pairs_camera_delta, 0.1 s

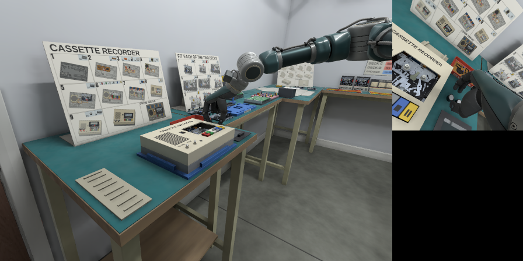R 66 -30 693, -3 94 33, -80 -22 56, 28, tips 15 25 124, 23 69 126, 6 68 125, -10 40 66, -22 39 60. Base. Camera 253, 3 -94 -34

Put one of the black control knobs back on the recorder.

position x=+0 y=+3 z=+1 rotation rx=+0.1 ry=+0.2 rz=+0.1 grip=+1 thumb thumb_x=+0 thumb_y=+0 thumb_z=+0 index index_x=+0 index_y=+0 index_z=+0 middle middle_x=+0 middle_y=-1 middle_z=+0 ring ring_x=+0 ring_y=+0 ring_z=+0 little little_x=+0 little_y=+1 little_z=+0 | base forward=+0 left=+0 turn_left=+0.0
